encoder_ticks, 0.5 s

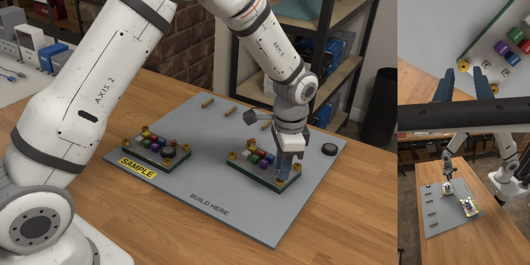R joints 18 36 105 0 40 -150, 564 -168 929, 0 0 -100, 75 66 0, 29. Torso joints 539. Base. Camera -94 -450 1508, 64 52 -57, 63 -78 0
2257,2453,3237,2046,2498,345,29,539,0,0,2048

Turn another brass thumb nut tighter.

2256,2478,3244,2045,2466,350,29,539,0,0,2048
